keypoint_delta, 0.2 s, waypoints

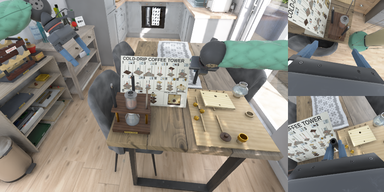R 265 361 609, 12 71 70, 98 0 -18, 15. L -267 273 568, 53 85 -6, -10 -1 -100, 110. Base. Camera 652, 0 66 75, 100 0 0

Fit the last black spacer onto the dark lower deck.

R414451463507501499497501500 L500500500 B500501500
